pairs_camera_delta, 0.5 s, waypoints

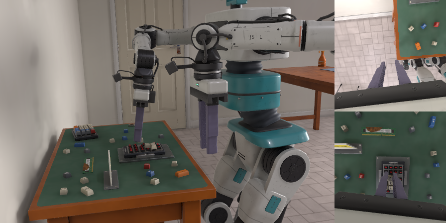R -99 84 1151, -11 97 23, -5 -23 97, 16. L 100 83 833, 4 97 22, -24 -20 95, 33. Base. Camera 1181, -4 -97 -22

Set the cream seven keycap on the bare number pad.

R: position x=+8 y=+9 z=-12 rotation rx=-0.9 ry=-7.2 rz=-1.5 grip=-2 | L: position x=+0 y=+0 z=+1 | base forward=-1 left=+0 turn_left=+0.0
